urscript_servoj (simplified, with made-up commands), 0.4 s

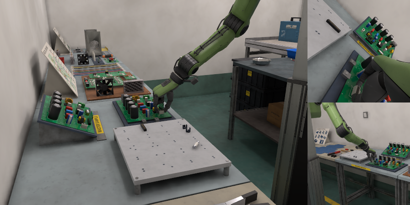R joints -22 34 85 -32 39, 330 -449 -1, -3 -17 -98, 94 -34 4, 7, tips 15 32 124, 16 63 125, 7 45 63, -10 43 56. Torso joints 892. Base. Camera 991 427 414, -55 -77 -33, -81 58 -2
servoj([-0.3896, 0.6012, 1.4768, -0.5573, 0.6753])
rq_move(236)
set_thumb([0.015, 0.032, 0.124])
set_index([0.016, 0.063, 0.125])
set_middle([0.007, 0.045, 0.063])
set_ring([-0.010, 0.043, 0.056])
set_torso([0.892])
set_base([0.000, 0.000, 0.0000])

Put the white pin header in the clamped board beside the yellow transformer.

servoj([-0.3818, 0.5936, 1.4610, -0.5477, 0.6667])
rq_move(255)
set_thumb([0.018, 0.050, 0.118])
set_index([0.018, 0.045, 0.118])
set_middle([0.007, 0.046, 0.062])
set_ring([-0.010, 0.043, 0.055])
set_base([0.000, 0.000, -0.0005])
